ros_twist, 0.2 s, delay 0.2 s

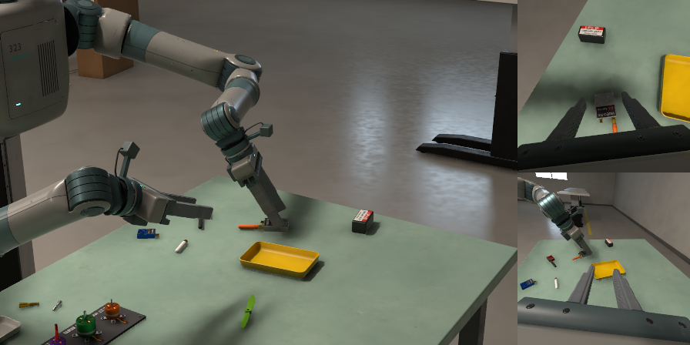R 707 -199 187, 26 88 -41, 95 -30 -6, 40. L 698 148 34, 45 22 -87, 43 -90 0, 78. Camera 1555 -1459 857, -46 81 -37, 87 49 -1

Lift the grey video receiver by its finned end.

right_twist: {linear: {x: 0.000, y: 0.000, z: 0.000}, angular: {x: 0.00, y: 0.00, z: 0.00}}
right_gripper: {position: 0.040}
left_twist: {linear: {x: 0.001, y: 0.001, z: -0.002}, angular: {x: 0.00, y: 0.00, z: 0.00}}
left_gripper: {position: 0.078}
